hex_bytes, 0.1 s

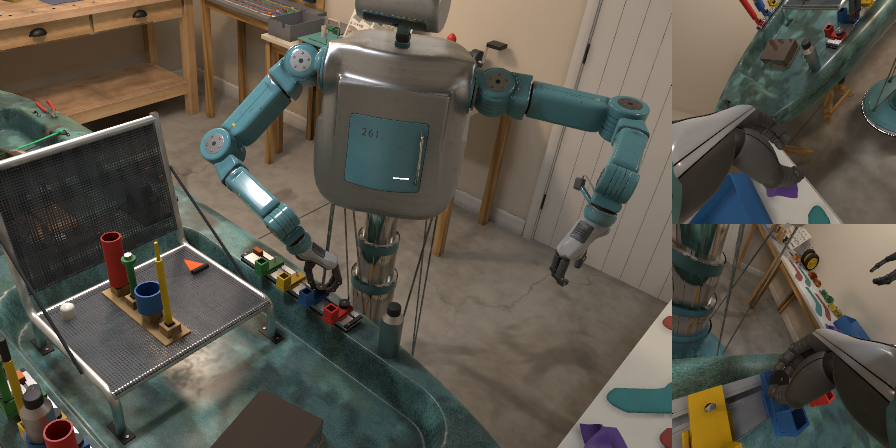R 29 1034 1260, -1 100 0, 100 1 -9, 21, tips 15 29 124, 23 63 125, 6 65 125. L 567 818 1092, 25 95 19, 75 -31 58, 40, tips 15 -19 124, 24 -74 125, 6 -74 126. Base. Camera 1066, 4 55 83, 100 -6 0

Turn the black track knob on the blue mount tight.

80D8038017F7801A7FF0D80380E800800800800800800800800800800800800800961800800800800800800800800800800800800
